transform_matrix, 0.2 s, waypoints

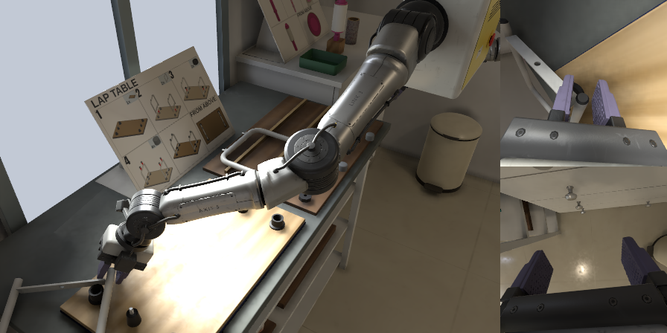R 201 -378 4, 42 6 -91, 14 -99 0, 94. L 345 876 49, 37 39 -84, -58 -61 -54, 28. Base. Camera -226 1188 760, 46 -65 -60, -81 -58 1
right matrix: 0.896 0.144 0.420 0.201 0.130 -0.990 0.062 -0.378 0.425 -0.001 -0.905 0.004; gripper: 0.094
left matrix: 0.721 -0.585 0.371 0.345 -0.693 -0.609 0.386 0.876 0.000 -0.536 -0.844 0.049; gripper: 0.028
base: 0.000 0.000 0.000

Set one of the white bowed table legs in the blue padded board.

right matrix: 0.896 0.144 0.420 0.201 0.130 -0.990 0.061 -0.378 0.425 0.000 -0.905 0.004
left matrix: 0.722 -0.584 0.372 0.346 -0.692 -0.609 0.387 0.876 0.000 -0.537 -0.844 0.049; gripper: 0.000
